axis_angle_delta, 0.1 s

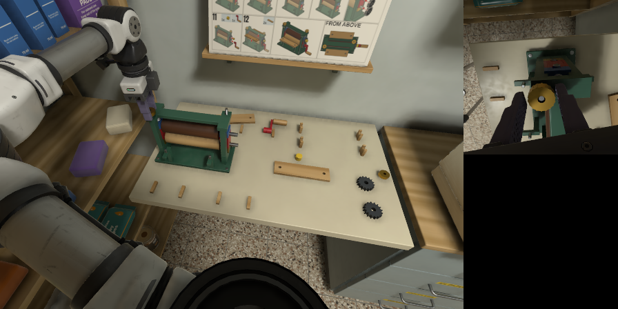R 702 332 197, 0 0 -100, 99 16 0, 37. Base. Head 10 50. Camera 246 14 606, 64 12 -76, 18 -98 0

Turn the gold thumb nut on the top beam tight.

position: 0.0 0.0 0.0; rotation: 0.00 0.00 1.00 23.0; gripper: 0.0
base: 0.0 0.0 0.0
head: -0.1 0.0
